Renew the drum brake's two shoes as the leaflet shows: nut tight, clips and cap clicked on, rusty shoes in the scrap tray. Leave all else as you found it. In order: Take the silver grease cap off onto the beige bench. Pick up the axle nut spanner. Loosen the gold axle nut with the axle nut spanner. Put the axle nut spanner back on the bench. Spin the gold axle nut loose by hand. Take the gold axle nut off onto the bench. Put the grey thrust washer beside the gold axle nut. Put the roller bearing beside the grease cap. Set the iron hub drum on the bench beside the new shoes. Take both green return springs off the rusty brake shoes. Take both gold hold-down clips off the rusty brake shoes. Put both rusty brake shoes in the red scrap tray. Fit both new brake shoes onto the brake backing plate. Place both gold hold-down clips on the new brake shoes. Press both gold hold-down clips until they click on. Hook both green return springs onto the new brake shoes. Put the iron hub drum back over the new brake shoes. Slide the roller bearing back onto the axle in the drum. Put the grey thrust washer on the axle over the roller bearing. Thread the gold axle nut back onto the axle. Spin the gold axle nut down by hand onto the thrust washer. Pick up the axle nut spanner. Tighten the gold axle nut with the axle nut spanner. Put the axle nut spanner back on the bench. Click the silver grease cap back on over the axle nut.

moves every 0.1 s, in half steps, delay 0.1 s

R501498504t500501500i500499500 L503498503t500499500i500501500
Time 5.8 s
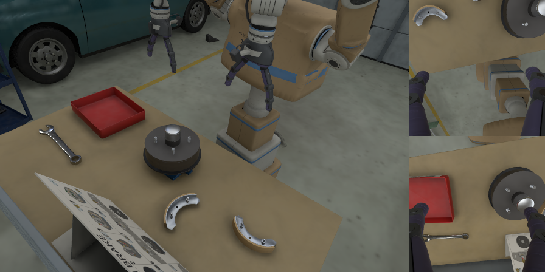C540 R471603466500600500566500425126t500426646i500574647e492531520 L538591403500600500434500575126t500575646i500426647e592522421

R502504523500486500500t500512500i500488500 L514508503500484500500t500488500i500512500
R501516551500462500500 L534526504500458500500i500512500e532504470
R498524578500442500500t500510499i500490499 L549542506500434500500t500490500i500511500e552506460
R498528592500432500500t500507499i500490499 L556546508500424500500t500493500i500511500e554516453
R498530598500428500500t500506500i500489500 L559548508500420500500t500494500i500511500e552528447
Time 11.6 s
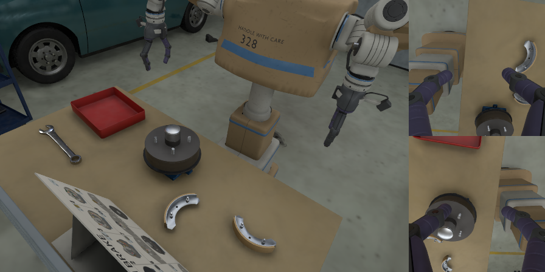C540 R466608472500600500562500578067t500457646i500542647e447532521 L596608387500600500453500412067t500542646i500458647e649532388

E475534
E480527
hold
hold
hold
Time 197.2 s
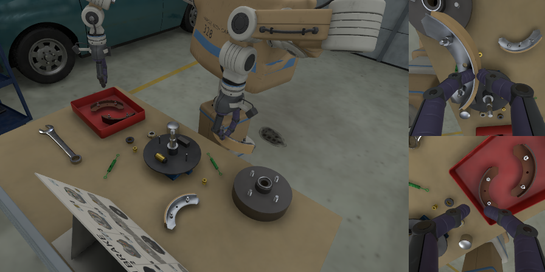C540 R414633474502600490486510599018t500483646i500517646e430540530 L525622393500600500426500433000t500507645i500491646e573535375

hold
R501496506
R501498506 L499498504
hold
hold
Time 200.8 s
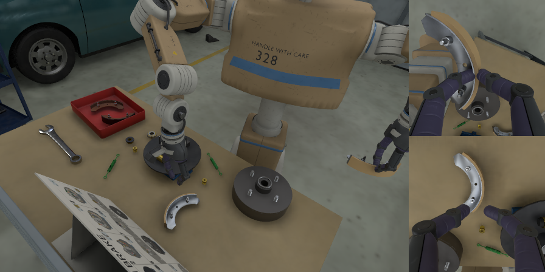C540 R492654375507600493433510573018t500483646i500517646e473557426 L630622372500600500477500403000t500507645i500491646e679535384

R499560503e509552489
R499556503
R499534503
hold
R501498504
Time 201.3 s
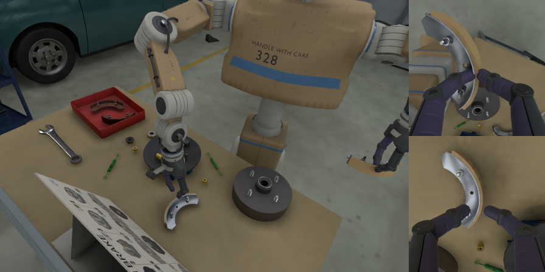C540 R492667375507600493433510573018t500483646i500517646e474565424 L630622372500600500477500403000t500507645i500491646e679535384

hold
R501502504
R501522508
R502542512
R502550512
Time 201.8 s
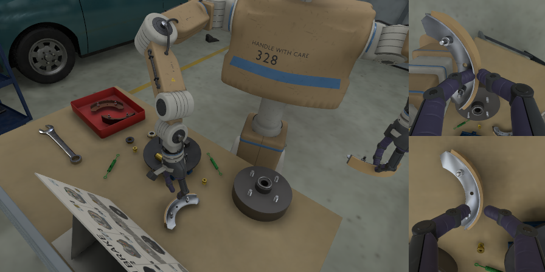C540 R492668375507600493433510573018t500483646i500517646e474567424 L630622372500600500477500403000t500507645i500491646e679535384

R500540506
R499522504
hold
hold
hold
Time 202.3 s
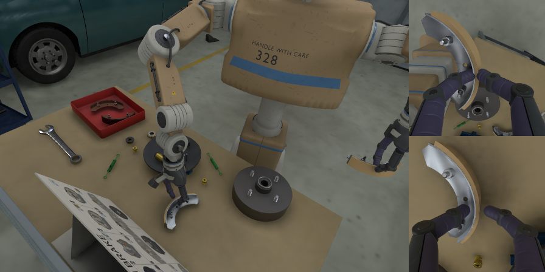C540 R493677377507600493433510573018t500483646i500517646e476573424 L630622372500600500477500403000t500507645i500491646e679535384

hold
Lt500472482i500545463
R500498500
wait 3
Rt500505500i500495500
hold
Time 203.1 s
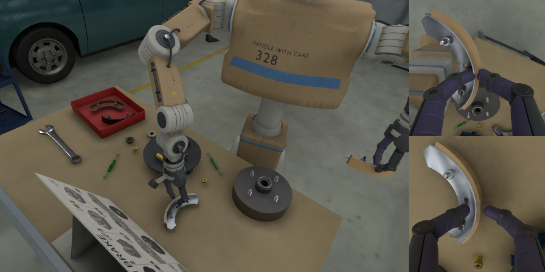C540 R493677376507600493433510573018t500483646i500517646e476573424 L630622372500600500477500403000t500507645i500491646e679535384

Rt500505500i500495500
Rt500505500i500495500
Rt500505500i500495500
Rt500505500i500499500
Rt500506497i500490496
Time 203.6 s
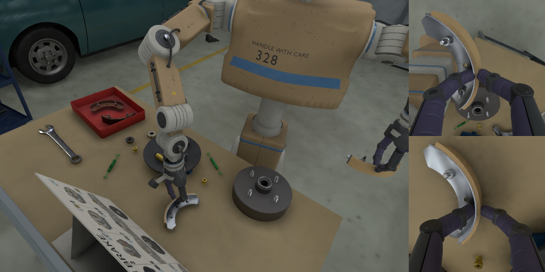C540 R493677376507599493433510573004t500491647i500511647e476573424 L630622372500600500477500403000t500507645i500491646e679535384

Rt500518489i500472484
Rt500528481i500458470
Rt500531478i500456465
Rt500530479i500456466
Rt500530480
Rt500529480
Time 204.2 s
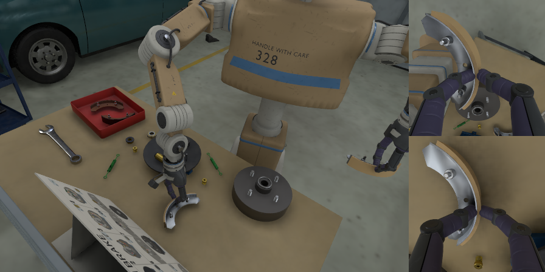C540 R493677376507600493433510573000t500493645i500509646e476573424 L630622372500600500477500403000t500507645i500491646e679535384

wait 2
R499462504 L457502504503472501500
R502426506 L413508506503444503500
R516402509497496499500 L382512506505426503500
R538396519498490501500 L372514507505418503500
R565404531498484501500 L367516506507414502500
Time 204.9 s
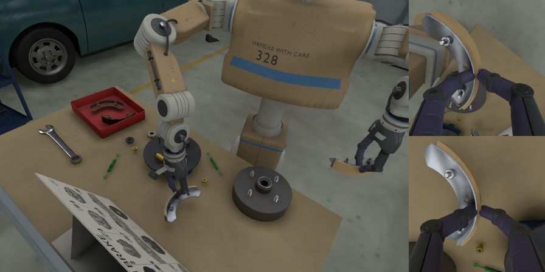C540 R495664377507599492431511572000t500493645i500509646e472561426 L612624372498600502515503401000t500507645i500491646e660535376

R585418539501480502500 L368516508508412504500e379522479
R592428543501478502500 L369516506508414504500e384526488
R594432542501478502500 L375516506507418502500e391530496
R597432544500478500500 L394524506507430502500e407538499
R596434542500478500500 L423530504505448503500e433538501
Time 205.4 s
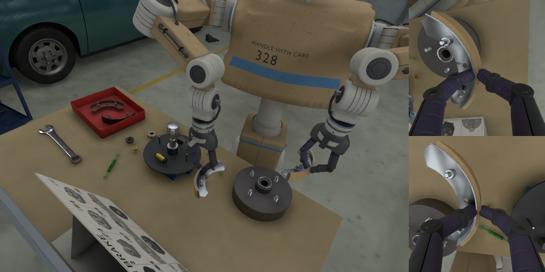C540 R514646385507599492421510560000t500493645i500509646e475551425 L582629373495600506574508433000t500507645i500491646e636540373

R587438539500480500500 L463520502503472501500
R575446534501482502500 L488506502
R545468521
R518486509500496500500 L503496501499500503500
Li500545462
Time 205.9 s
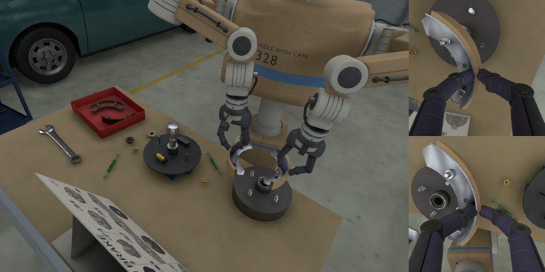C540 R534633394507599492412510547000t500493645i500509646e485541422 L572633374493599508588510453000t500507645i500491646e627545374

hold
hold
hold
L503496501
L504496501
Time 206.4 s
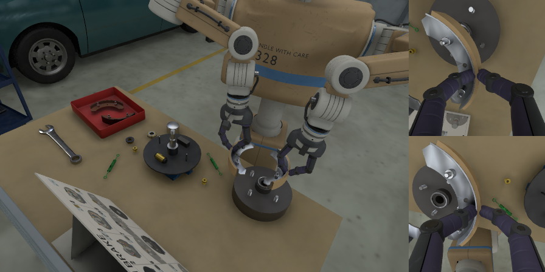C540 R533633394507599492412510547000t500493645i500509646e485541423 L572633373493599507588510453000t500507645i500491646e628545373

hold
hold
hold
B500498498
B499489489
B497475476
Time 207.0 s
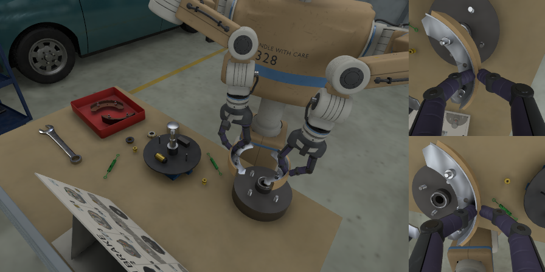C540 R533633394507599492412510547000t500493645i500509646e485541423 L571633373492599507588510453000t500507645i500491646e628545373

R494498506 B495461462
B493450451
B492442444
B491440441
B491440441
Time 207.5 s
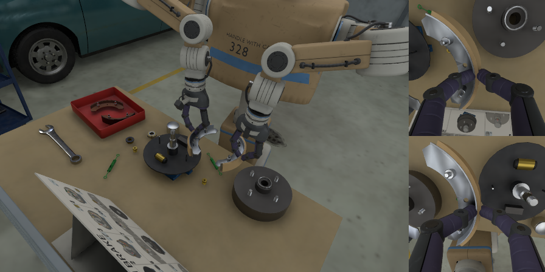C540 R500633414506599491421510561000t500493645i500509646e460541447 L535633388494599508579510440000t500507645i500491646e595545378

B492445445
L505496501 B494453454
B496465466
B497479480
hold
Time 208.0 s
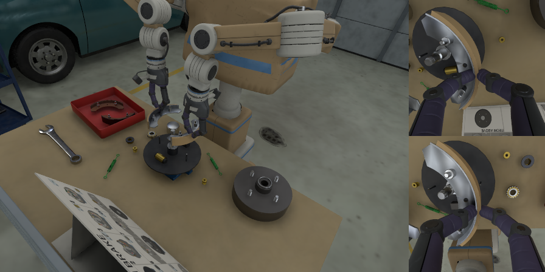C540 R470633440505599490432511573000t500493645i500509646e435541482 L500633408496600509568509427000t500507645i500491646e555545390

hold
hold
hold
hold
hold
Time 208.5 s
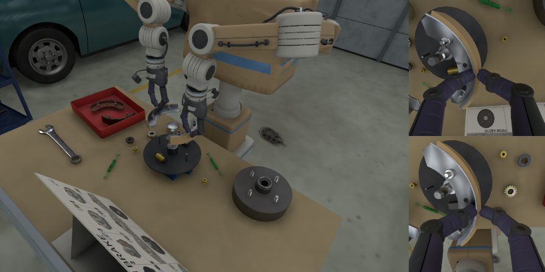C540 R471633440505599490432510573000t500493645i500509646e435542483 L501633408495599509568510427000t500507645i500491646e554545390

hold
hold
R502520503 L499526506
R501544504 L497560510500502500500
R501560504 L497588510
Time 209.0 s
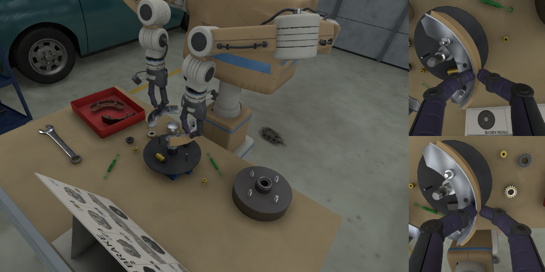C540 R471636440504599491432510573000t500493645i500509646e435542482 L501637409496599509568510427000t500507645i500491646e553546390

R500558503 L501594504
R502560503t500529481i500456465 L502586503
R501558504 L504562502t500472483i500545461
R502556506 L501530502
R501552504
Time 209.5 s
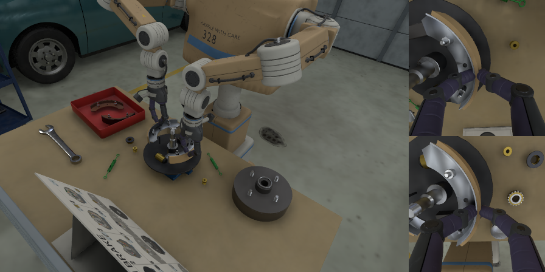C540 R471654440504599491432510573000t500493645i500509646e435556479 L500658409496599509567510427000t500508645i500491646e549562390

R502532503
hold
hold
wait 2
R500496503
R498496504 L500496503
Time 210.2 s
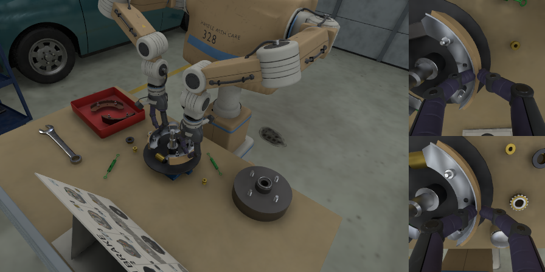C540 R471658441504599490432510573000t500493645i500509646e435559478 L500658409496599509567510427000t500508645i500491646e549562390

L498496504
hold
hold
hold
R501498502502500503500 L503498500501500502500
R502502499508498507500 L503502500505498504500
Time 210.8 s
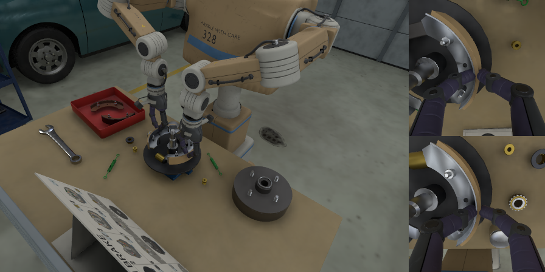C540 R471658441504599490432510573000t500493645i500509646e434559479 L500658409496599509567510427000t500508645i500491646e549562391

R503506498509496508500 L506506501506498505500
R504508499 L504508499
R502508503 L503508500
R501508504 L500508503
R500508503 L501508504
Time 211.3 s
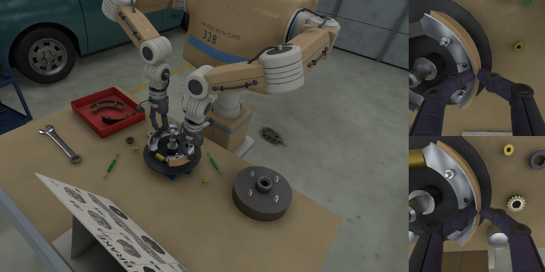C540 R471660441500600495431504572000t500493645i500509646e439560475 L500660409493599512568514428000t500508645i500491646e551564389

R501508502 L502508503
R501508502 L502508503
R501508502 L501508502
R501508502 L501508502
R502506503 L501506502
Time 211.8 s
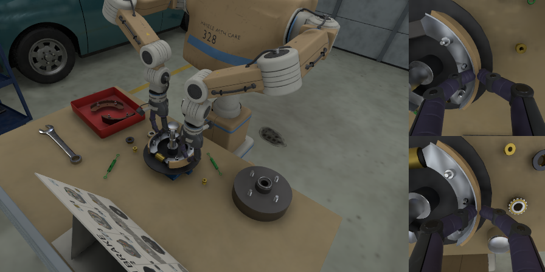C540 R471664441500600495431504572000t500493645i500509646e439563475 L500664409493599512568514428000t500508645i500491646e550567389

hold
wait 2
R501496502
R503496500500502500500 L500498503
hold
L502496503
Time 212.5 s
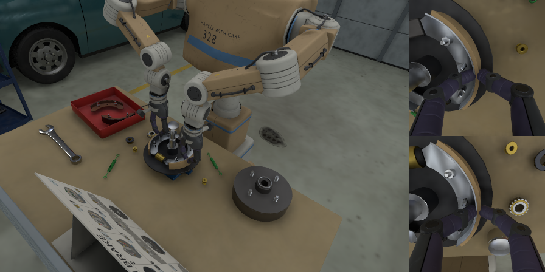C540 R471665441500600495431504572000t500493645i500509646e439564475 L500665409493599512568514428000t500508645i500491646e550568390

hold
hold
R501498502t500522487i500464475 Lt500478488i500537473
R501496502t500508497i500486494 Lt500492496i500515493
Rt500499500i500501500 Lt500501500i500499500
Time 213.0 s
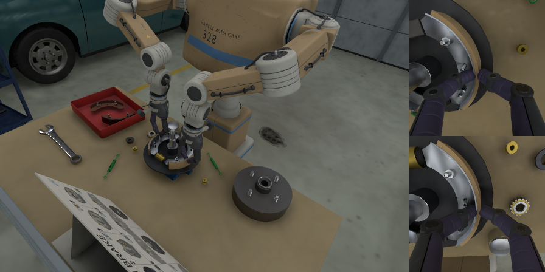C540 R471665440500600495431504573001t500492645i500510646e439564474 L500665410493599512568514428001t500509645i500491646e550568390

Rt500497500i500503500 Lt500503500i500497500
Rt500496499i500504499 L501496502t500504500i500496500
hold
Ri500502500 Li500498500
R501494502t500494501i500505501 L501494502t500504500i500496500
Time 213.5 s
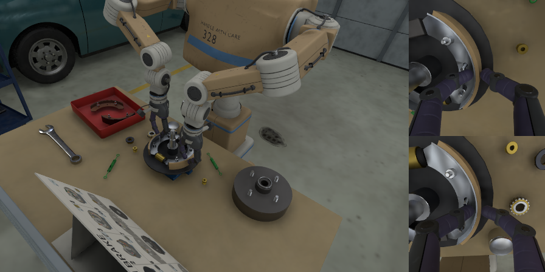C540 R471665440500600495431504573010t500488645i500514646e439564475 L500665409493599512568514428009t500513646i500487646e550568390

R496464501t500492501i500506501 L507466500t500507500i500493500e502470496
R490432500500504500500t500493501 L512438496498504501500t500507500e513452487
R480444497499530498500i500503500 L518450494495530504500e514456492
R472482496501560494500t500498500i500502500 L523484490492560506500i500498500
R461516492501578492500 L526514488490578507500
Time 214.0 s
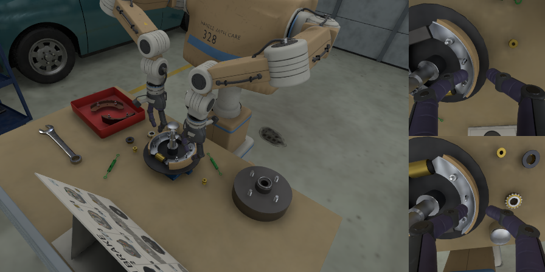C540 R467656439501600495448505585024t500479646i500520646e436558478 L503657408493599511551513415024t500521646i500480646e553559388

R456530491501582492500 L528528484490582507500
R454536490502582493500 L531534484490582507500
R456536491502582493500e487538513 L533534484490580507500
R454538492502584493500e488538514 L535536483490582507500
R453538491502584493500e491540512 L535536483492582506500e516522491
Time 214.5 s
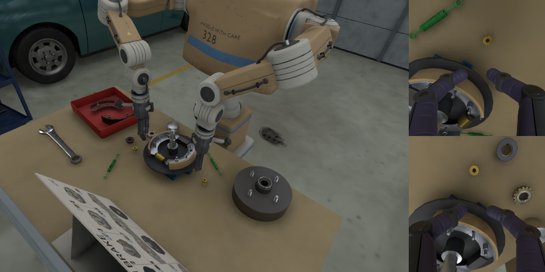C540 R455665437505600495520504598026t500479646i500521647e431568482 L511666403493599507480506402025t500521646i500480646e556560386

R456536491502576493500e498524504 L531532484491574504500e523536487
R461532492504566495500e501534504 L527528487491566504500e526542488
R476518495502542496500 L520516493495544504500e518526491
Le508512497
R500496503498502501500
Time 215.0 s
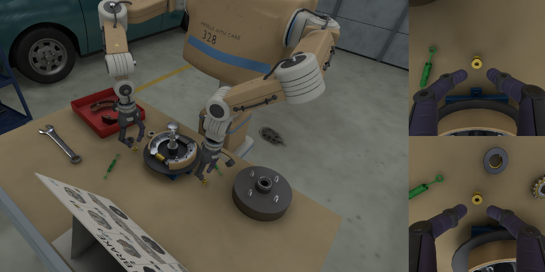C540 R447672435507600495562500579026t500479646i500521647e430575483 L516672400493600506438500421025t500521646i500480646e561567383

L500498503
hold
R501500502 L501500502
R501516502 L501516502
R501534504 L501534502e498538504
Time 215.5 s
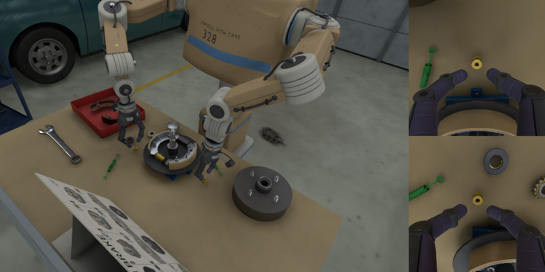C540 R447673435506600494562500579026t500479646i500521647e430575484 L516673400493600506438500421025t500521646i500480646e561567383

R502540506 L501540502e501550504
R502534503 L501534502
R502518503 L502518503
L502506503
hold
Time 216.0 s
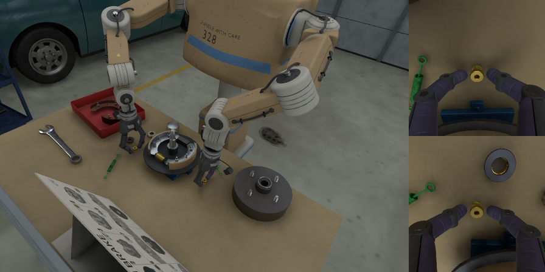C540 R447681435506600495562500579026t500479646i500521647e432581483 L516681400493600506438501421025t500521646i500480646e561575384

R501498502
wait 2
Rt500504500i500495500 Lt500496500i500504500
hold
Rt500504500i500495500 Lt500496500i500504500
Rt500504500i500495500 Lt500496500i500505500
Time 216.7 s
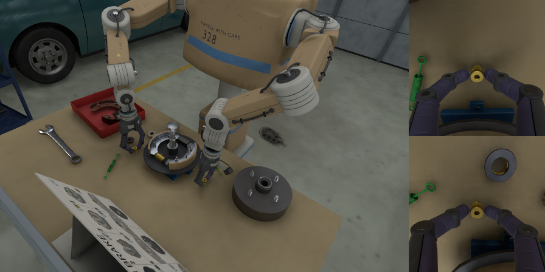C540 R447681435506600495562500579017t500483646i500516647e432581483 L516681400493600506438500421017t500517646i500483646e561575384

Rt500504500i500495500 Lt500496500
Rt500501500i500498499 Lt500501500i500501500
Rt500505498i500491496 Lt500497498i500506497
Rt500509496i500485493 Lt500492497i500513495
Rt500512495i500483493 Lt500488496i500517493
Ri500483493 Lt500489496
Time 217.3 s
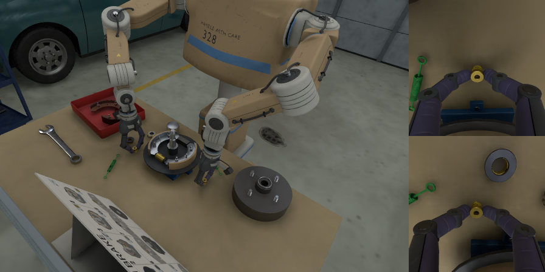C540 R447681435506600495562500579013t500484646i500514646e432581483 L516681400493600506439500421013t500516645i500486646e561575384

Rt500508497i500489496 Lt500489495
Rt500504498i500493498
Lt500489496
R501494502 L501494502
R502466503 L501468502
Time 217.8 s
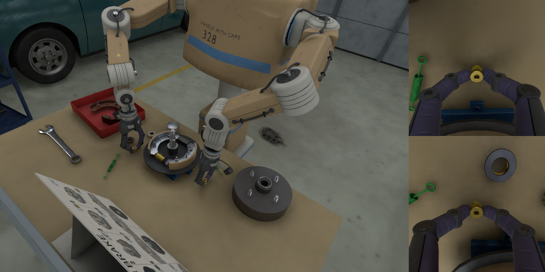C540 R447681435506600495562500579013t500484645i500514646e432581483 L516681400493600506438500421012t500515645i500486646e561575384

R505434504 L498436504
R524410505t500506498i500492497 L485412517
R548402504t500507498i500490496 L469402531
R569404505t500508497i500488495 L453404544
R582416505t500509497i500486495e522450473 L443416551
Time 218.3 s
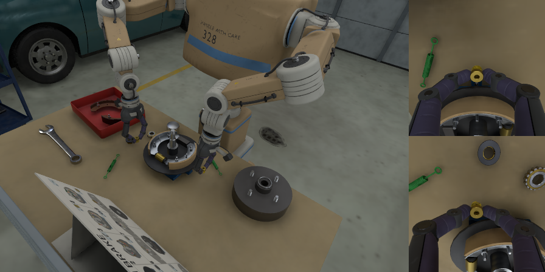C540 R452665435506600494562501579013t500484645i500514646e429571484 L512665403492600506439500421012t500515645i500486646e560565384

R589436505t500510496i500485494e533454467 L439438555
R586462504t500511496i500483493e539468465 L442464552
R556506505 L466506534
R525536503t500508498i500489496 L484534515
R504538502t500504499i500493498 L498536504
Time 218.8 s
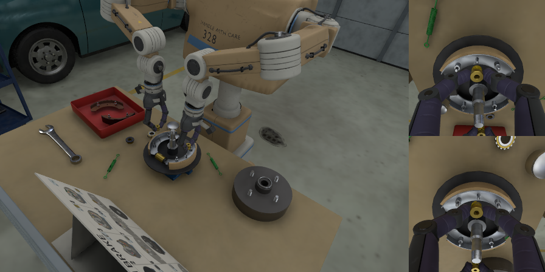C540 R471653436506600494562501579012t500485645i500513646e436563477 L499653414493600506439500421012t500515645i500486646e548559392

hold
Rt500505498
hold
R502498503 L503498500
R503502500 L501502502
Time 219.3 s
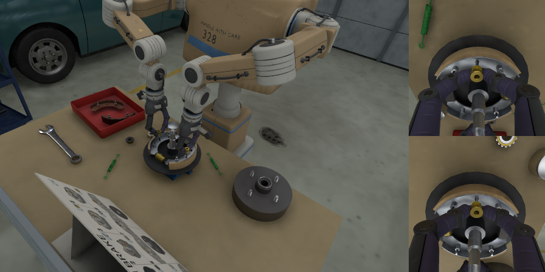C540 R472658436506600495562500579013t500484646i500514647e436566477 L499658415493600506438500421012t500515645i500486646e547562392

R503506500 L501506502
R503508500 L501510502
R502510503 L501510502
R501510502 L501510502
R501508502 L501508502
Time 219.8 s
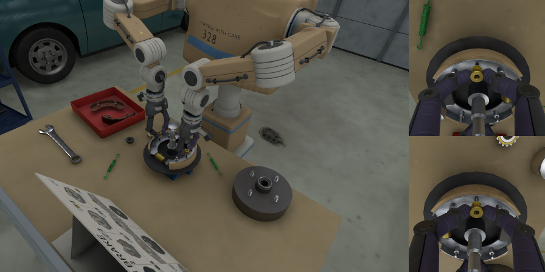C540 R472660436506600495562500579013t500484646i500514647e437568477 L498660415493600506439500421012t500515645i500486646e547564392

R501508502 L502510503
R502510503 L502510503
R502510503 L501510502
R501506502
L501500502
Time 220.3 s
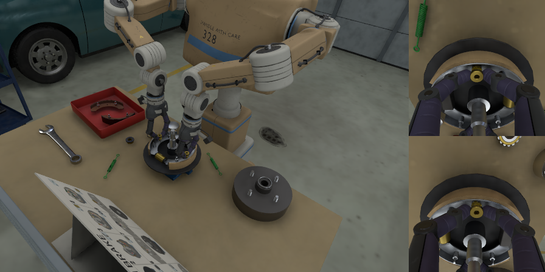C540 R472663436507600495562500579013t500484646i500514647e437570476 L498664415493600506438500421012t500515645i500486646e546566393

hold
hold
Rt500503499i500495498 Lt500493497i500511496
Rt500501500i500499500 Lt500498499i500503499
Rt500498500i500502500 Lt500502500i500499500
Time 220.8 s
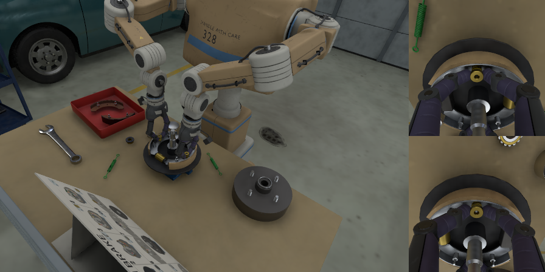C540 R472664436506600495562500579014t500484646i500514647e437570476 L498664415493600506438500421012t500515646i500486646e546566393

Rt500496500i500504500 Lt500503500i500497500
Rt500496500i500504500 Lt500503500i500497500
Rt500498500
Li500498500
Lt500501500
Li500499500
hold
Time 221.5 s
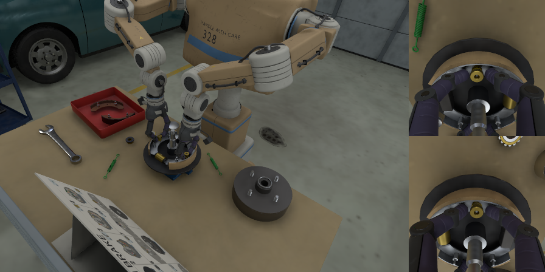C540 R472664436506600495562500579023t500480646i500519647e437570476 L498664415493600506438500421021t500520646i500481646e546566393

R501494502 L503494500i500499500
R500484503 L504484502
R500474503 L504474502497500500500
R500470503 L501470502
R502476503 L501476502
L501486502
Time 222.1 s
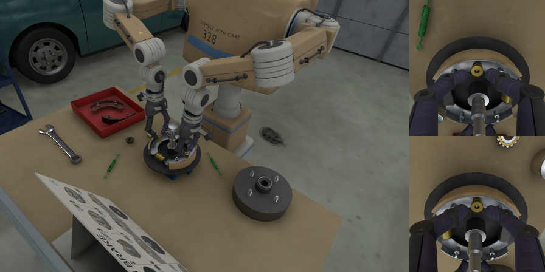C540 R472659436506600494562500579023t500480646i500519647e436567477 L499659415493600505438499421022t500520646i500480646e547563392

R501494502
hold
hold
Rt500505500i500494500 Lt500496500i500504500
hold
Rt500505500i500494500 Lt500496500i500504500
